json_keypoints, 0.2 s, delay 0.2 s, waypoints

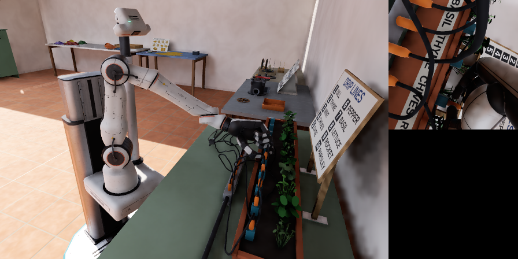R 586 342 948, 88 -34 -34, 37 93 1, 6, tips 24 47 154, 25 86 157, 9 63 100, -14 57 90, -31 56 81. Base. Camera 882 -432 1420, -60 68 -43, 74 67 3
{"arm": {"points": [480.6, 382.8, 988.3, 581.1, 329.5, 947.7, 590.7, 353.7, 948.1], "thumb": [24.0, 47.3, 154.4], "index": [24.9, 86.3, 157.2], "middle": [9.2, 63.0, 99.8], "ring": [-14.0, 57.3, 90.3], "little": [-30.7, 56.1, 81.1]}, "base": [0.0, 0.0, 0.000]}

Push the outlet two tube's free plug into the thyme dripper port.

{"arm": {"points": [447.4, 395.2, 1025.0, 548.7, 343.3, 984.8, 557.9, 367.7, 985.1], "thumb": [24.1, 47.4, 154.4], "index": [24.9, 85.2, 156.2], "middle": [8.3, 62.8, 104.3], "ring": [-14.0, 57.5, 93.1], "little": [-30.2, 55.4, 83.4]}}
